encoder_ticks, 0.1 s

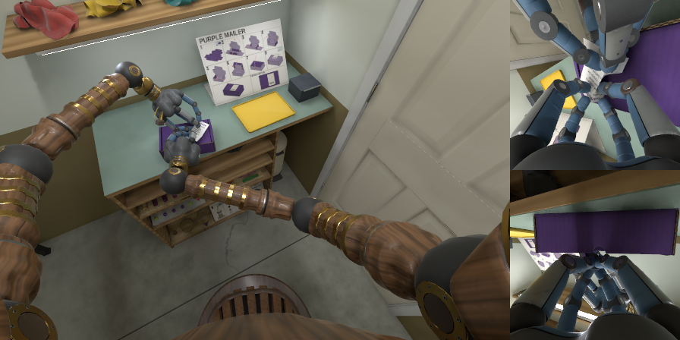R joints 0 31 -70 90 -35 -79 28, 731 186 953, 93 -1 -37, 27 71 65, 2, tips 0 -10 178, 9 1 178, -3 12 180, -12 -1 179. L joints 38 68 -84 65 101 -74 -29, 809 160 951, -4 -57 -82, -66 63 -40, 26, tips 0 22 179, 23 -1 179, 4 -24 179, -25 -2 179. Torso joints 415. Base. Head -7 57. Camera 104 -6 1646, 53 -7 -84, -13 -99 0
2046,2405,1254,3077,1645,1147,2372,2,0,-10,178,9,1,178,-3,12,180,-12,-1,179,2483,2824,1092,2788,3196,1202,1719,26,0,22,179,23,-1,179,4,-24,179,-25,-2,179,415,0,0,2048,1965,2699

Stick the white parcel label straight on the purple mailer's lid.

2048,2406,1253,3079,1650,1152,2367,0,0,1,172,-6,0,167,0,-8,168,8,0,168,2474,2815,1091,2772,3194,1209,1711,11,0,17,176,23,0,179,0,-23,179,-21,0,178,414,0,0,2048,1965,2699
